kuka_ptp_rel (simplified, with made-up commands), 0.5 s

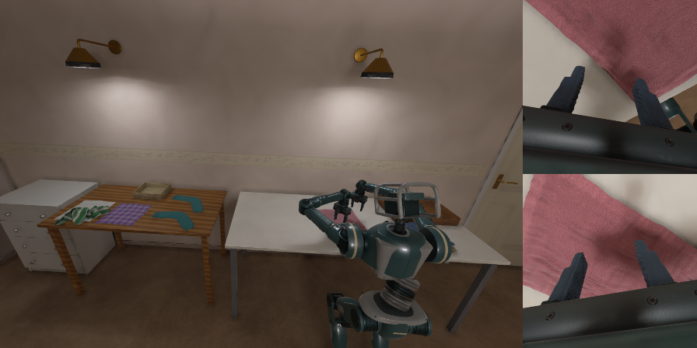R joints 109 6 -108 59 -73 87 -87, 576 -43 917, 11 -9 -99, -67 -74 -1, 60. L joints 97 39 -85 109 99 -97 19, 415 131 903, 0 -1 -100, -79 -62 1, 60. Torso joints 260. Base. Camera -861 667 1790, 92 2 -40, 4 -100 3

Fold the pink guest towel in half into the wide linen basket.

R: PTP_REL {A1 0.32, A2 3.89, A3 -0.28, A4 6.28, A5 1.00, A6 -1.12, A7 10.08}
L: PTP_REL {A1 -1.05, A2 -0.52, A3 -0.29, A4 -3.51, A5 -1.84, A6 0.00, A7 -9.23}
